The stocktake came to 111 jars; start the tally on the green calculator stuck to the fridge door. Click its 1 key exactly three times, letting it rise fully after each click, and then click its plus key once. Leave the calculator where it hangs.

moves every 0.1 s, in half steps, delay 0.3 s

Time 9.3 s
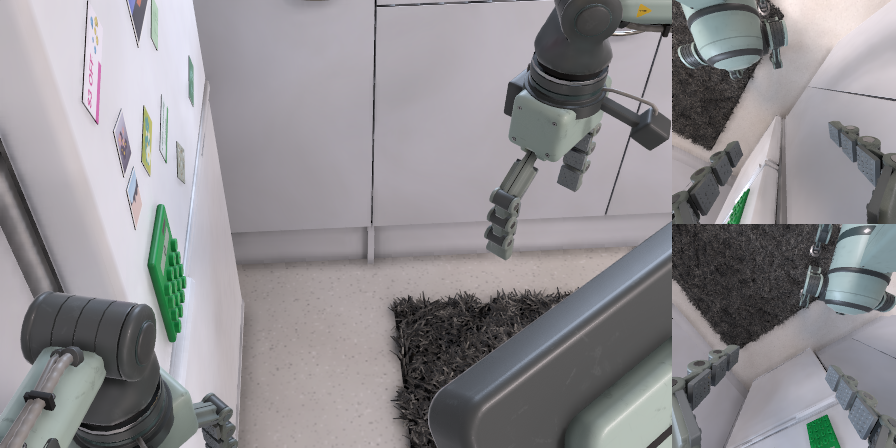C545 R549646393500600500433500426116e634588385 L463661324500600500433500426116e452592240

hold
R500506500 L500506500
R500520500e500518500 L500520500e500518500
R500536500e500536500 L500536500e500536500
R500546500e500546500 L500546500e500546500
R500548500e501544502 L500548500e498544501
R500546500e501542502 L500544500e498542501
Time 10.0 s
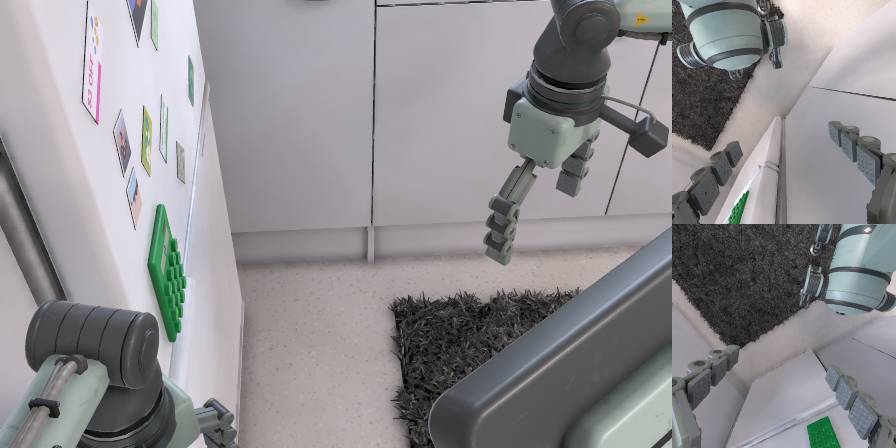C545 R549650393500600500433500426116e634592386 L463666324500600500433500426116e452596240

R500536500e500538500 L500536500e502538499
R500520500e500530496 L500522500e503530498
hold
hold
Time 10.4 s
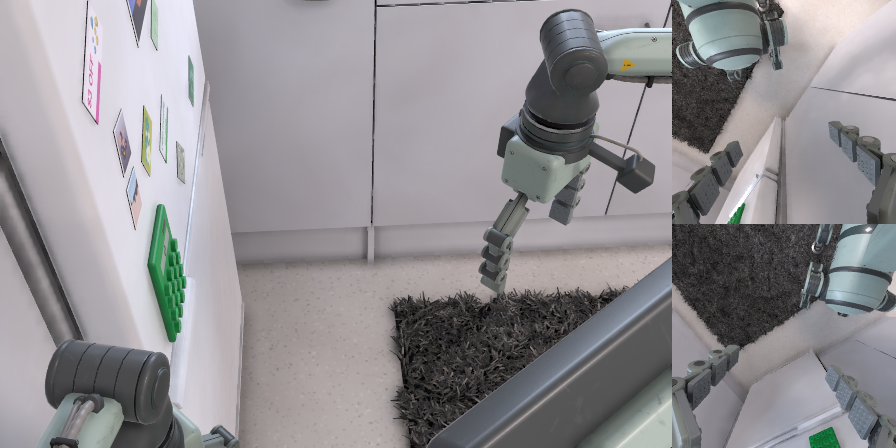C545 R549659393500600500433500426116e634600386 L463674324500600500433500426116e452603240

hold
hold
hold
R479508504504496507460
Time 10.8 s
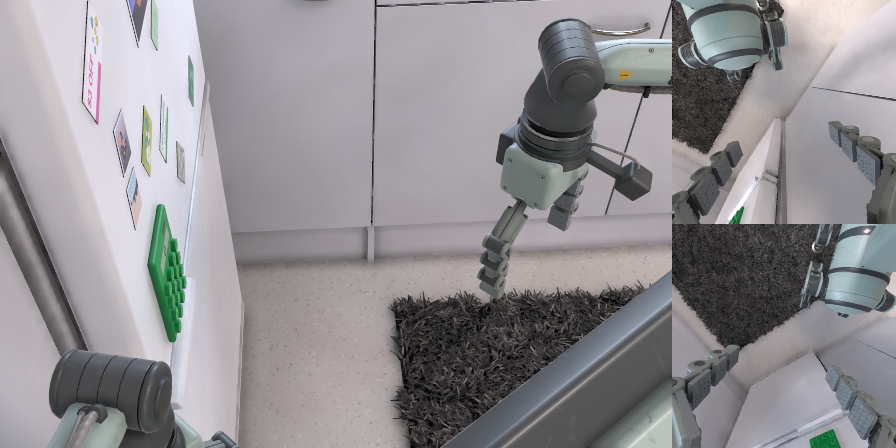C545 R549661393500600500433500426116e634603385 L463676324500600500433500426116e452607240

R455514507507492515460
R432520512509490522460 L500500500
R417526515513488527460
R410528514514486529460
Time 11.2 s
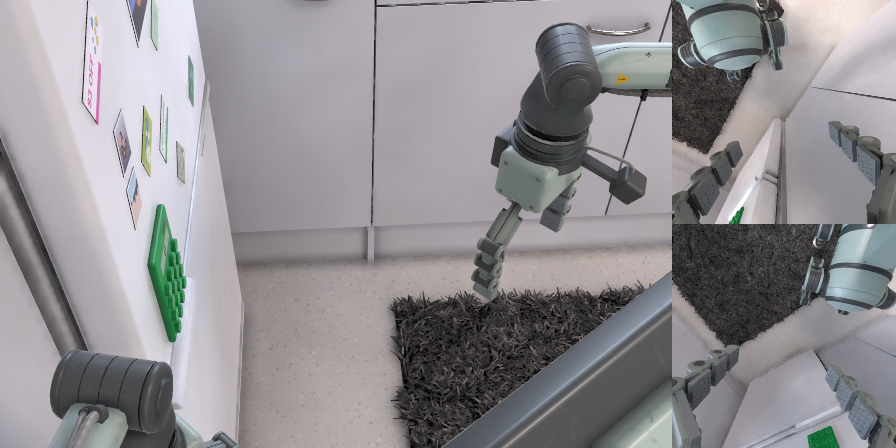C545 R545662394495600503435499424115e633603386 L463676324500600500433500426116e452607240

R410528514515486531460
R410528514515486531460
R410526514515486531460
R407526514513486532460
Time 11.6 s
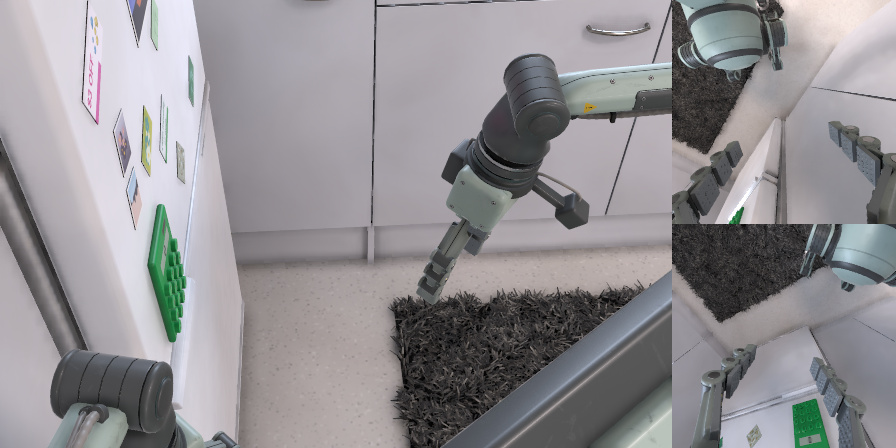C545 R526668397474596511443494418068e626603390 L463676324500600500433500426116e452607240

R409526513513484532460
R410528514516484533500
R410528514516486533500
R410528512515486531500e449516525
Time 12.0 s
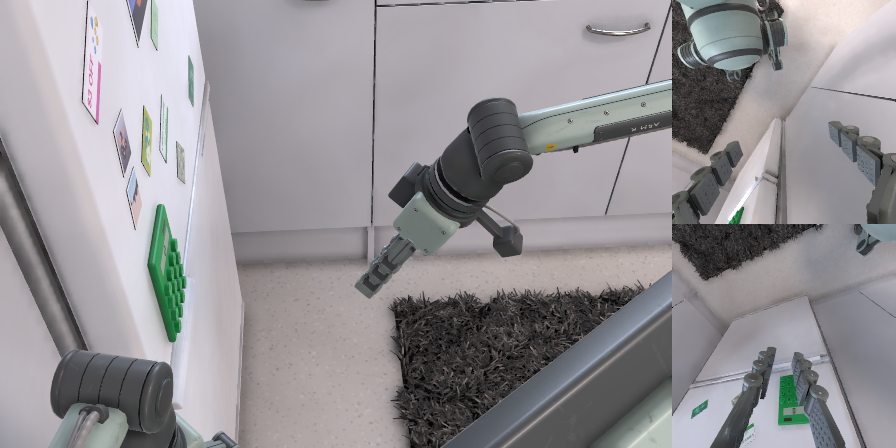C545 R508674400455588515453492412019e620603392 L463676324500600500433500426116e452607240

R410526512515486531500e449532535
R410528512513486532500e448542538
R413528508513486532500e449556542
R425526505512486526500e460570545
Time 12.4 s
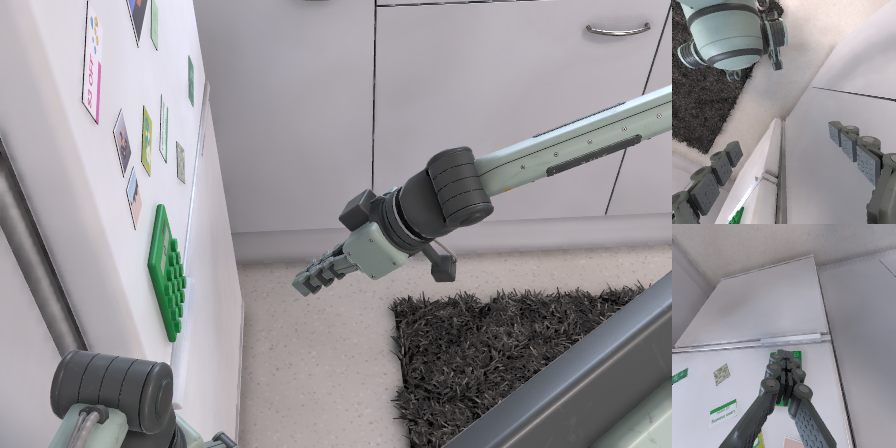C545 R488680402435574519465493407000e609605397 L463676324500600500433500426116e452607240

R439520505509490522500e471570540
R457514503508494516500e480556529
R472510501506494513500e488544519
R485506502e498526511
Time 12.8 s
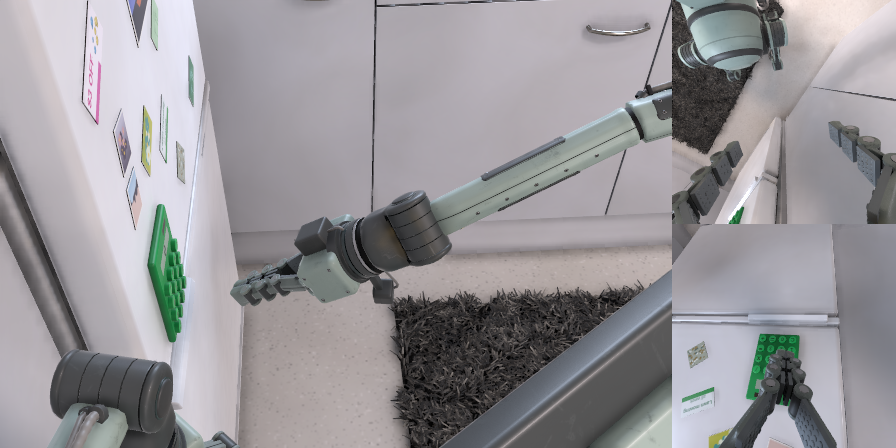C545 R469686404419556517476495403000e596619407 L463676324500600500433500426116e452607240

R492504503
R497500499501500502500
hold
R500500500
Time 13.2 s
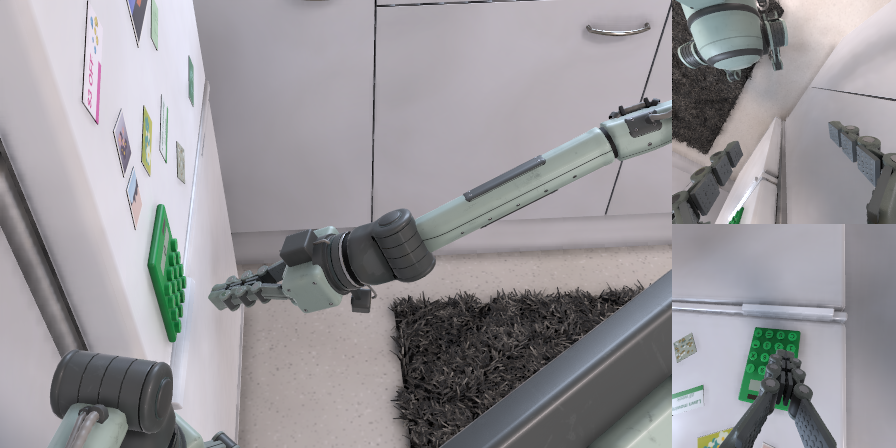C545 R465688404416551516479496402000e594625409 L463676324500600500433500426116e452607240

hold
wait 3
R491512501
R481526503
R472534504
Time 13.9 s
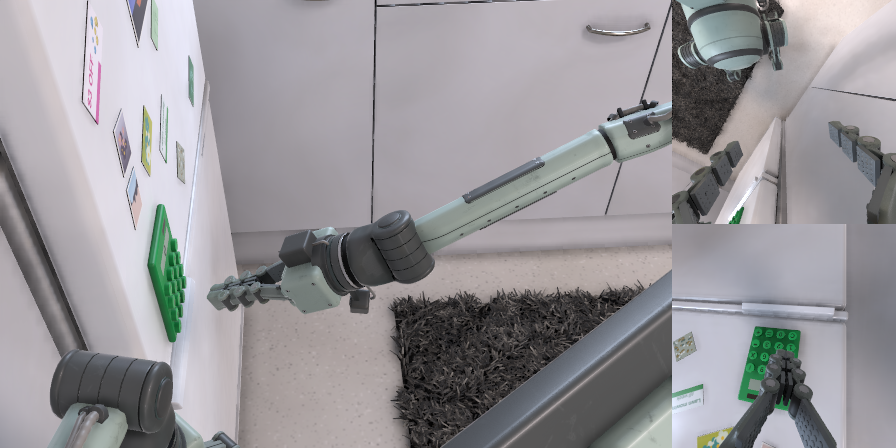C545 R465688404415551516479497402000e594625410 L463676324500600500433500426116e452607240

R469534503
R472526501
R477518501
R484506501
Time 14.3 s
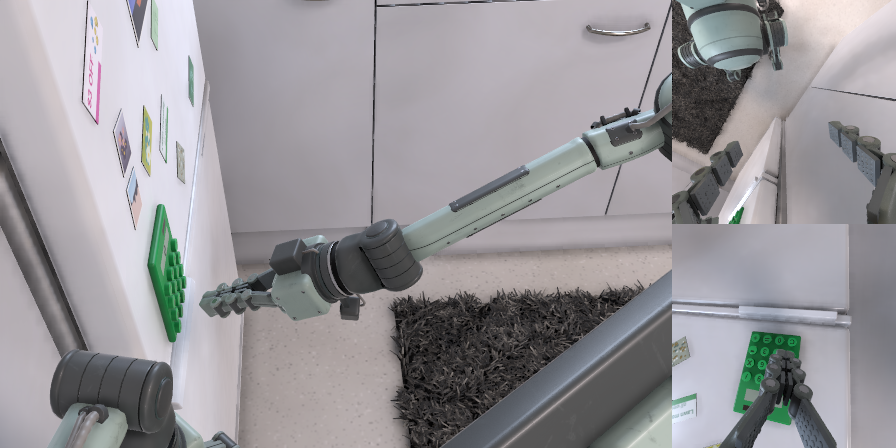C545 R461693404416551516479497402000e590629411 L463676324500600500433500426116e452607240

R490500499
R493498500
R494500502
R496502500
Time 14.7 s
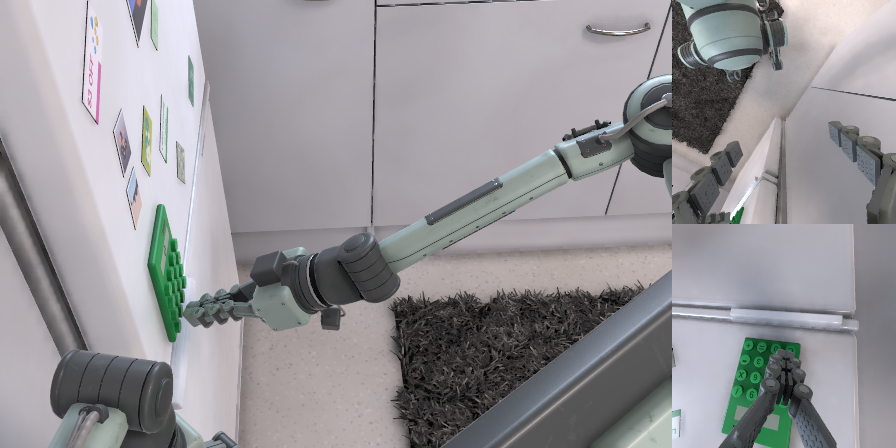C545 R456697405416551516479497402000e584632411 L463676324500600500433500426116e452607240

R494500499
hold
hold
hold
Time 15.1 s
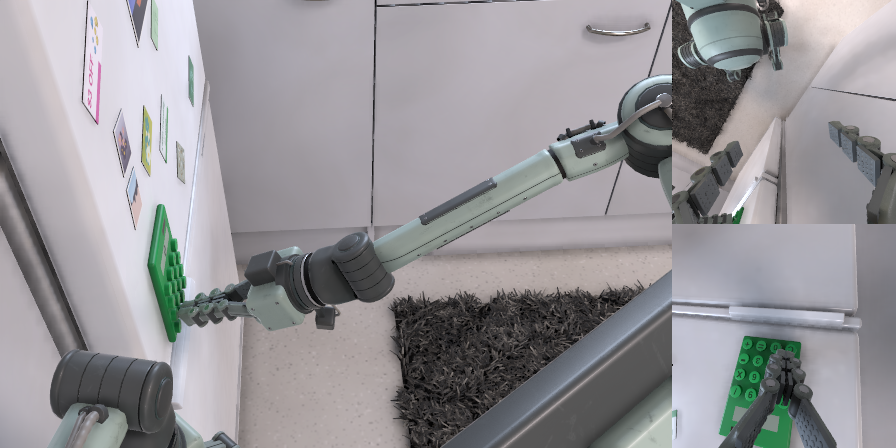C545 R454697405416551517479497402000e583632411 L463676324500600500433500426116e452607240

R502500499
R504500500
R504500500
R504500500
R503500501
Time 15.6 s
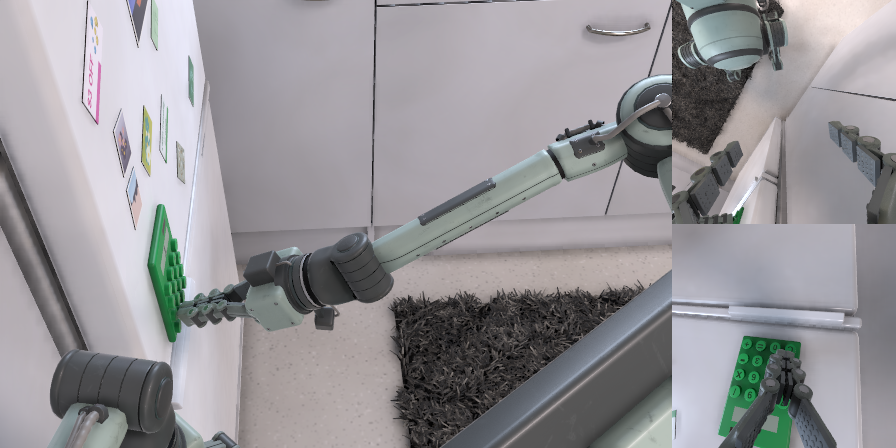C545 R455697404416551517479497402000e583632411 L463676324500600500433500426116e452607240

R498500501
R494500502
R493502500
hold
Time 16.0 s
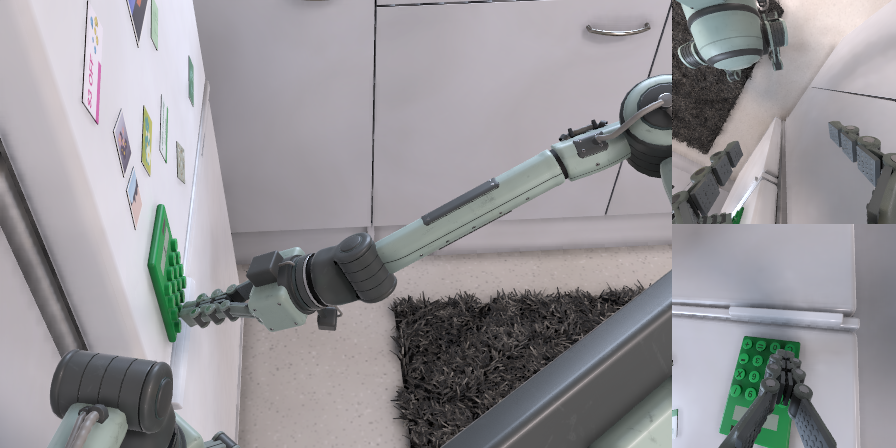C545 R455696404415551517479497402000e583632411 L463676324500600500433500426116e452607240

hold
hold
R503500501
R504500500
R504500500
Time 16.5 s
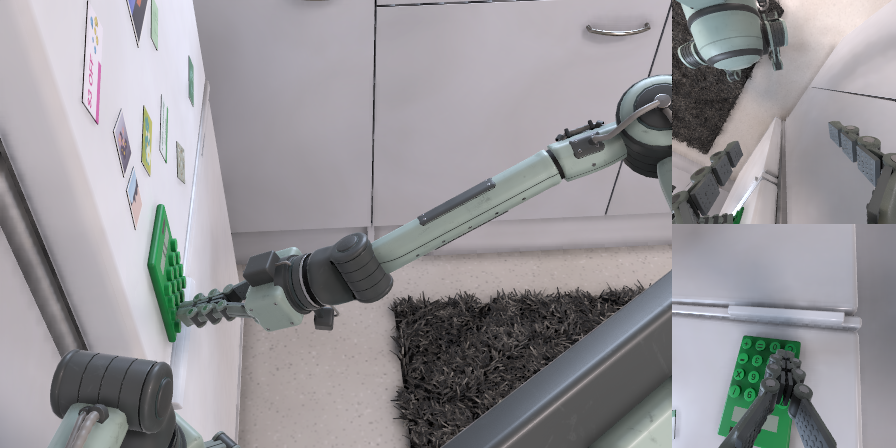C545 R454697404415551517479497402000e582632411 L464676324500600500433500426116e452607240

R503500501
hold
R498500501
R496500500
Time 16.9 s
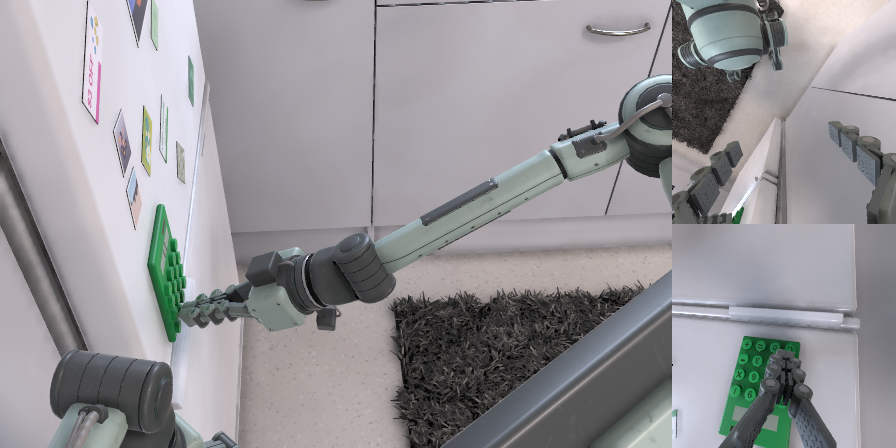C545 R455697404415551516479497402000e583632411 L463676324500600500433500426116e452607240

R493500500
hold
hold
hold
R502500499
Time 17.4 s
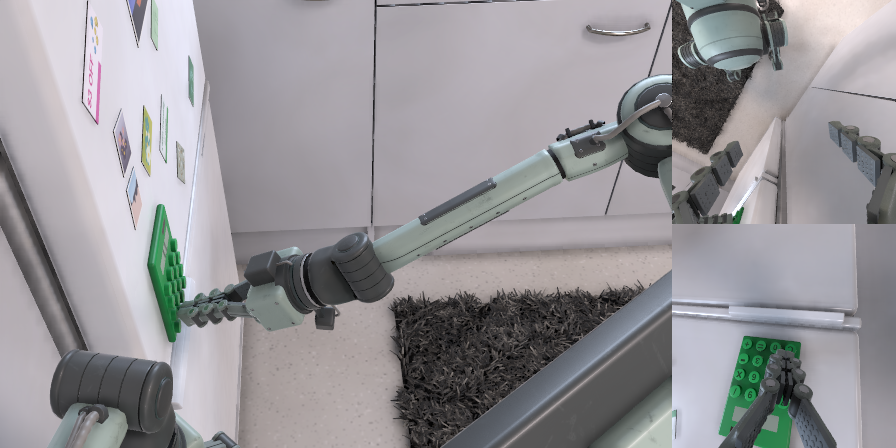C545 R454697405416551517479497402000e582631411 L463676324500600500433500426116e452607240

R504500500
R504500500
R506502501
R509504511
R512508523
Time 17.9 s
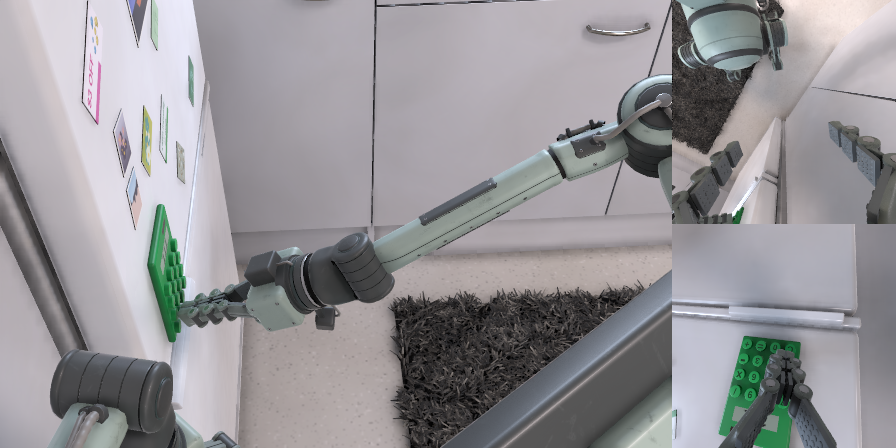C545 R455697404415551516479497402000e583632411 L463676324500600500433500426116e452607240

R511512543
R506520558
R498522565
R491520560
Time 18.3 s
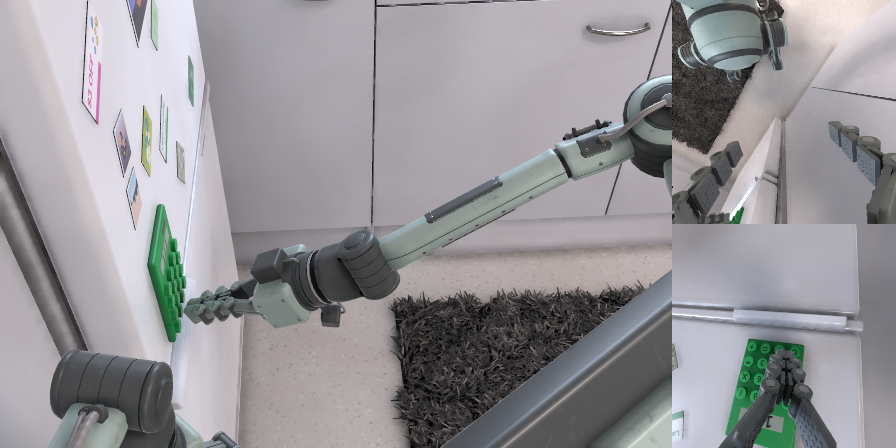C545 R457698408415551516479497402000e585632412 L463676324500600500433500426116e452607240

R491514541e483496496
R492506521e486494497
R493500507e489496498
R494502502e492498498
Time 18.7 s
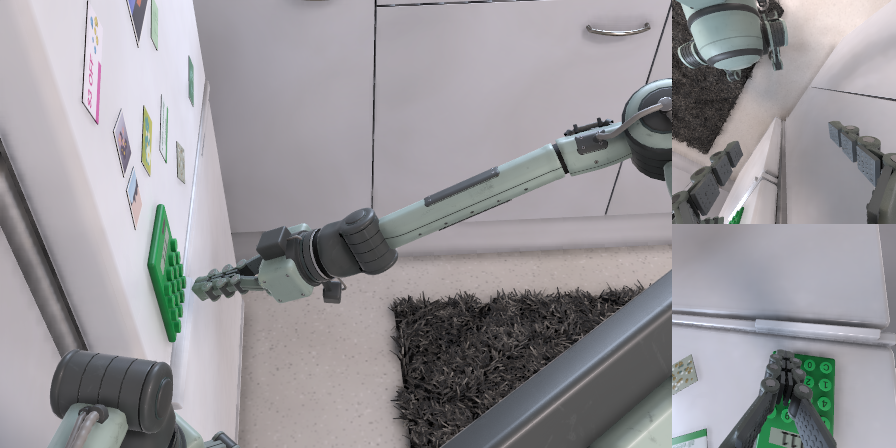C545 R456702420415551516479497402000e584633412 L463676324500600500433500426116e452607240

R494502499
R494500499
R494500499
R496500500
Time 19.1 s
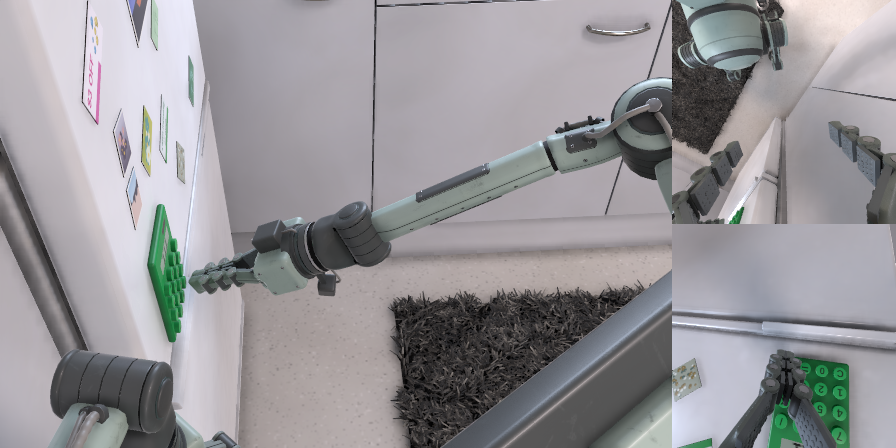C545 R454703423415551516479497402000e582632411 L463676324500600500433500426116e452607240

hold
R498500501
hold
hold
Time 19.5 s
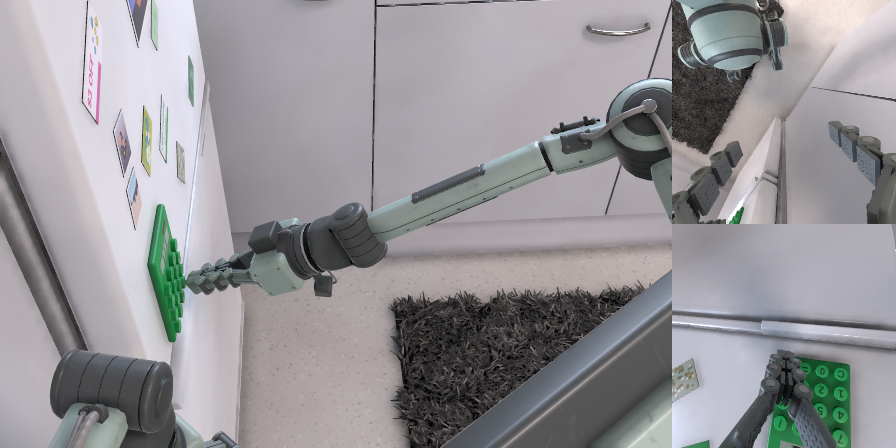C545 R453703423416551516479497402000e581632411 L463676324500600500433500426116e452607240

R500500500
R503500501
R506500501
R507500500
R514500500
R519500500
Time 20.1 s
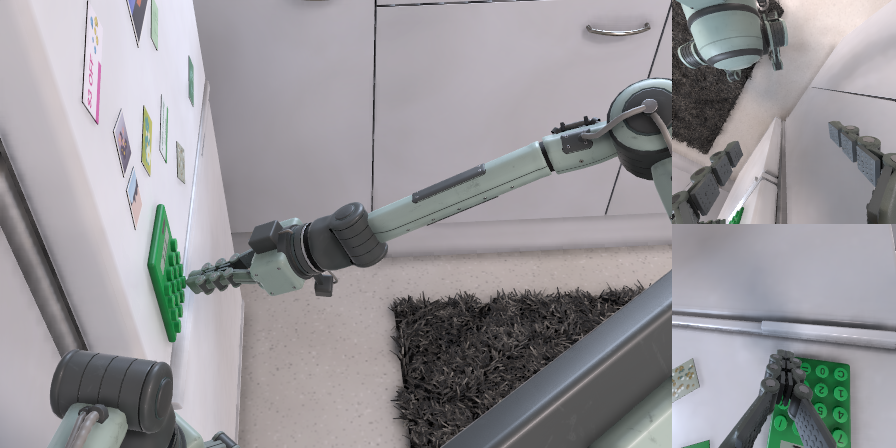C545 R454703423415551516479497402000e581632411 L463676324500600500433500426116e452607240

R514500500
hold
hold
hold
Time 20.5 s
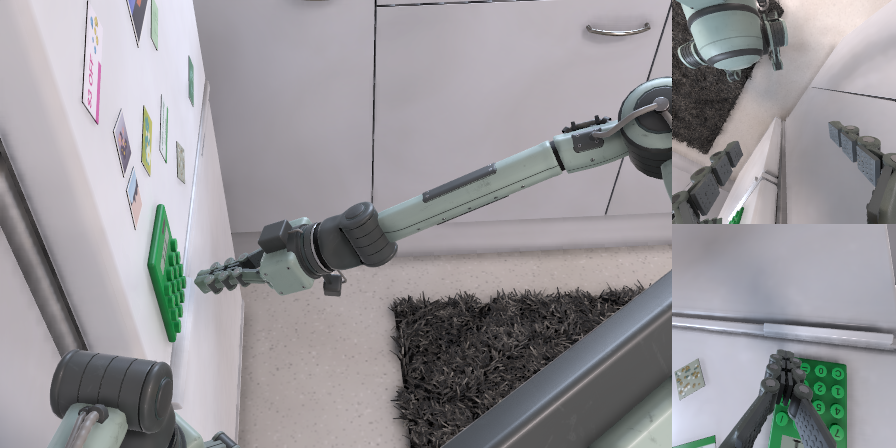C545 R457703423415551517479497402000e585633411 L463676324500600500433500426116e452607240

R522498501500500500540
R548496501500500500540
R566490503500500500540
R570484503500500500540
R569480504500500500540
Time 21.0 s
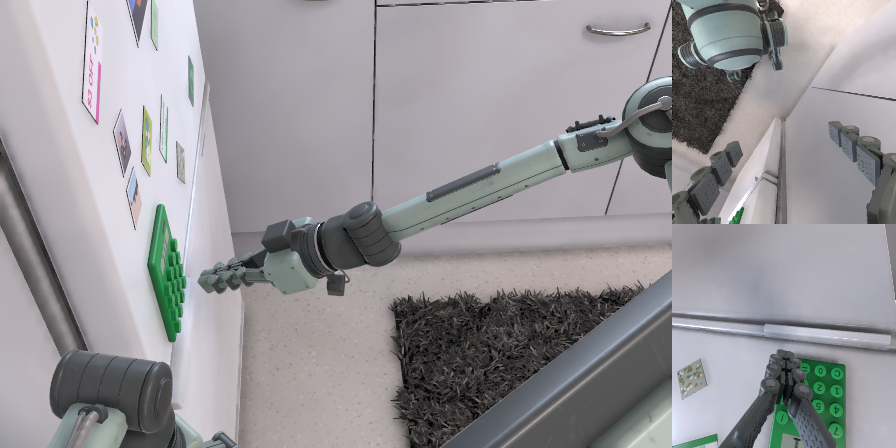C545 R461702423416551517479497402000e590632412 L463676324500600500433500426116e452607240

R559480503498500501540
R543482501497500499540
R532486501499498498540
R520490502502500499540
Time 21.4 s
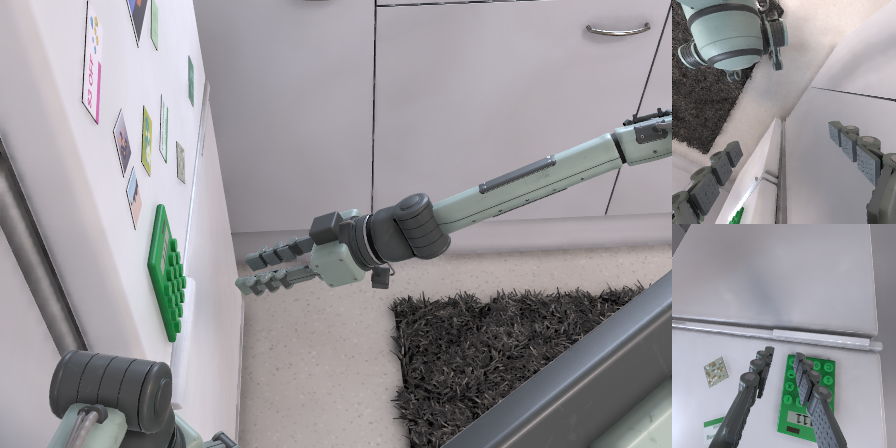C545 R474699424415551517479497402038e602630411 L463676324500600500433500426116e452607240

R512494500500500500535
hold
hold
hold
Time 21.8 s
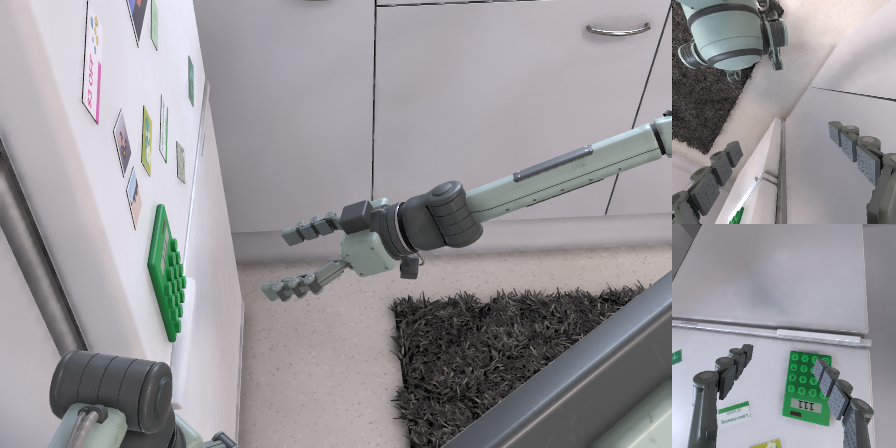C545 R481696424415551517479497402095e609627409 L464676324500600500433500426116e452607240

hold
hold
hold
hold
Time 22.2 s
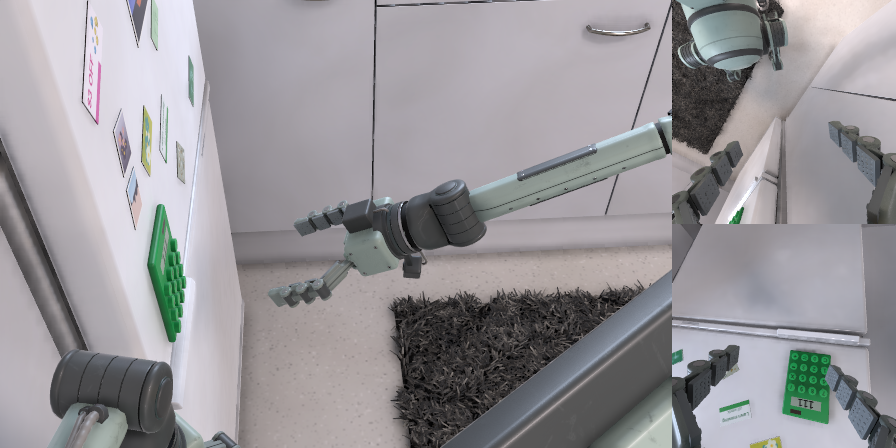C545 R482696424415551516479496402116e610626409 L463676324500600500433500426116e452607240

hold
hold
hold
hold
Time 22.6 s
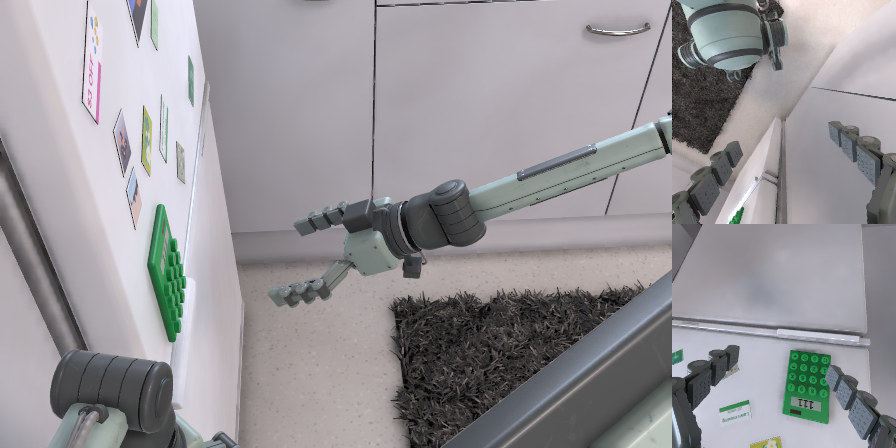C545 R482696424415551516479496402116e610626409 L463676324500600500433500426116e452607240

hold
hold
hold
hold
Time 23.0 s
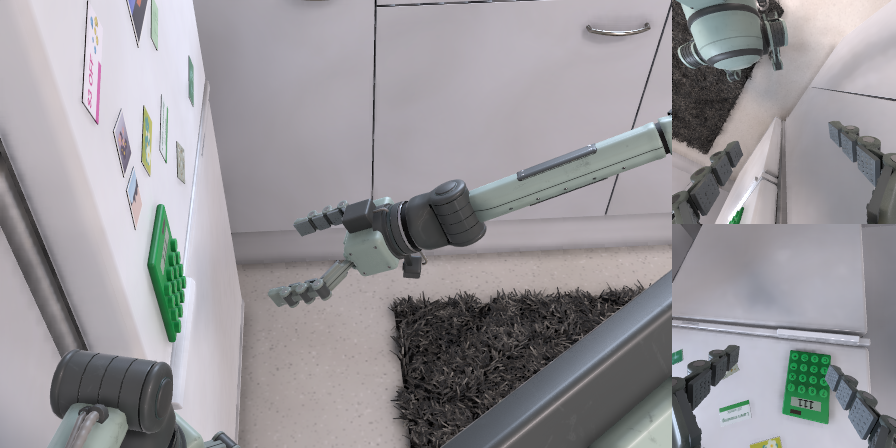C545 R482696424415551516479496402116e610626409 L463676324500600500433500426116e452607240

done
